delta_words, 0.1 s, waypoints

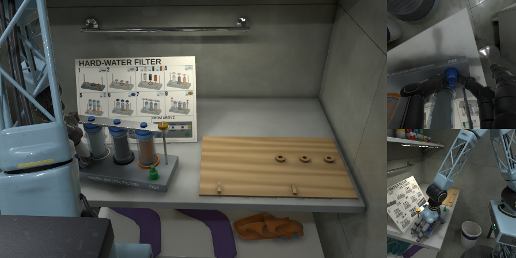R -382 721 861, 10 98 18, -86 -1 51, 16, tips 0 -21 174, 30 95 176, 0 19 177, -30 94 176. Base. Camera 780, -2 58 82, 100 3 0

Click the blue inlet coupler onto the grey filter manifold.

R up 2 near 2 tipright 1 close 14t500520492i500500500m500467484r500499500 B500500500
